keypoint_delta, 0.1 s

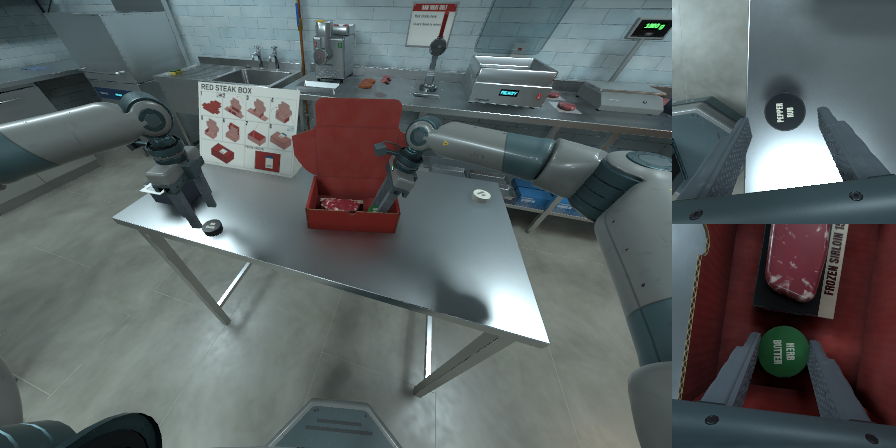R 126 465 522, -31 95 3, 8 0 100, 52. L -365 416 459, 1 100 0, 8 0 100, 74. Base. Head 4 45. Camera 486, 0 71 71, 100 0 0

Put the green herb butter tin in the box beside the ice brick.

R500501500501499510500499490 L501511500500499500500499500
